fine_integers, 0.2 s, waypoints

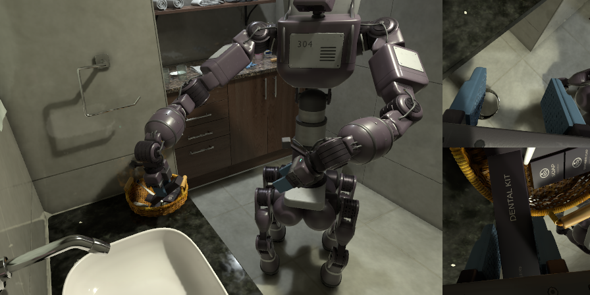R 638 -473 120, -21 7 -98, -98 -3 21, 37. L 664 -47 233, -9 -77 -63, -99 11 1, 63. Camera 1478 51 771, -84 -29 -46, -30 95 -6
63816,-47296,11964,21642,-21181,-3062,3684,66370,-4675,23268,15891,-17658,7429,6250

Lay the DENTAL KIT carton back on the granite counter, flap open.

63917,-46810,12763,21283,-20949,-2625,3106,66365,-4675,23275,15894,-17656,7433,6250
